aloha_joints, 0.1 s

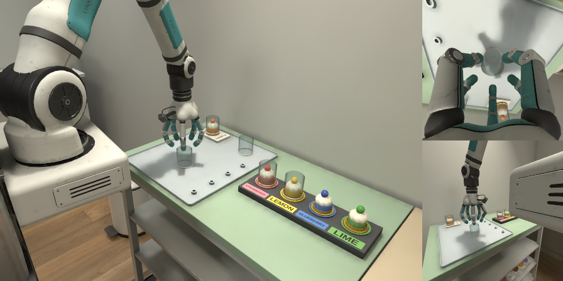R joints -25 31 118 0 31 -31, 475 196 97, 0 0 -100, 56 83 0, 65, tips 0 -41 146, 39 -13 146, 24 33 147, -24 33 147, -39 -13 147. Torso joints 725. Base. Camera -27 -618 581, 54 71 -45, 80 -60 0
[-0.439, 0.539, 2.058, 0.006, 0.544, -0.544, 0.41, 0.000, -0.041, 0.146, 0.039, -0.013, 0.146, 0.024, 0.033, 0.147, -0.024, 0.033, 0.147, -0.039, -0.013, 0.147, 0.725, 0.000, 0.000, 0.000]

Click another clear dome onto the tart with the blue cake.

[-0.438, 0.554, 2.055, 0.006, 0.533, -0.544, 0.41, 0.000, -0.041, 0.146, 0.038, -0.012, 0.147, 0.024, 0.032, 0.146, -0.024, 0.033, 0.147, -0.039, -0.012, 0.147, 0.725, 0.000, 0.000, 0.000]
